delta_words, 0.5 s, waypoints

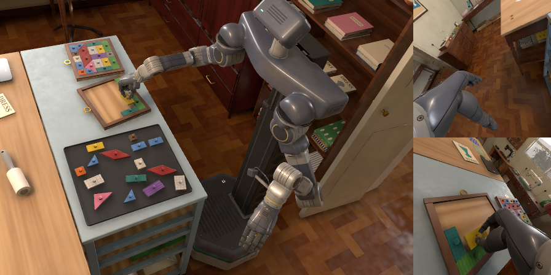R -189 1228 1257, 0 100 -1, -95 0 32, 2, tips 15 35 124, 16 60 125, 6 45 65, -10 41 58, -21 41 53. L 308 1126 574, 0 100 0, 54 0 84, 96, tips 15 12 123, 21 -106 124, 4 -106 125, -13 -107 122, -28 -104 102. Base. Camera 1296, 11 75 65, 99 -14 0

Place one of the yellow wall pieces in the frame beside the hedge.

R down 7 away 4 cw 2 close 2t501507498i501493498m500500500r500500500l500500500 L right 0 B500500500
